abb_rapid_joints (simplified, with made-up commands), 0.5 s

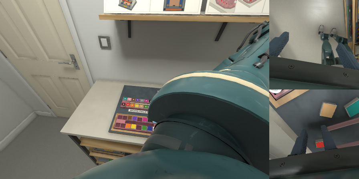R joints 39 117 -105 133 -122 42 12, 63 -455 57, -18 -5 -98, 32 -95 -1, 32. L joints -5 120 15 118 121 -83 32, 347 350 357, 0 0 -100, 0 -100 0, 110. Torso joints 494. Base. Head -52 41. Camera 81 -66 590, 47 -59 -66, -78 -62 0
T_ROB_R: MoveAbsJ [38.7,116.8,-105.1,133.5,-122.0,42.5,11.5], v10, fine, tool0;
T_ROB_R: g_MoveTo 32.0;
T_ROB_L: MoveAbsJ [-5.2,120.4,15.4,118.1,120.9,-83.4,32.1], v10, fine, tool0;
T_ROB_L: g_MoveTo 110.0;
Set_torso [494.3];
Set_base [0.0,0.0,0.0];
Set_head [-51.7,41.3];

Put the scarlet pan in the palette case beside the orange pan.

T_ROB_R: MoveAbsJ [35.0,122.2,-113.6,129.1,-123.2,33.0,7.7], v200, fine, tool0;
T_ROB_L: MoveAbsJ [-5.1,120.4,15.5,118.1,120.9,-83.5,32.0], v10, fine, tool0;
Set_base [-0.1,-0.1,0.0];
